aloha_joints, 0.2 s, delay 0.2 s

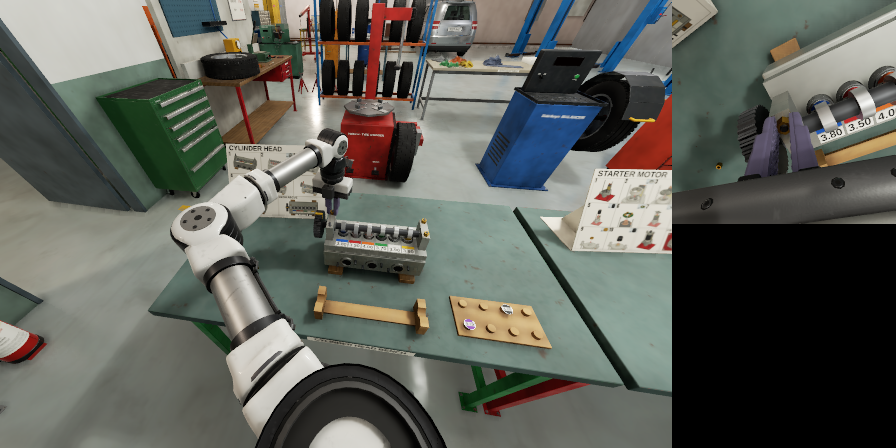R joints -53 95 86 85 85 95 160, 802 102 989, -1 1 -100, -21 -98 0, 12. Torso joints 668. Base. Camera 251 12 1464, 71 10 -69, 14 -99 0
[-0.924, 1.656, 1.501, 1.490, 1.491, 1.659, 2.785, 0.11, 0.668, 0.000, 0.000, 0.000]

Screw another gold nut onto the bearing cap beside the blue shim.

[-0.926, 1.653, 1.499, 1.497, 1.488, 1.656, 2.784, 0.25, 0.668, 0.000, 0.000, 0.000]
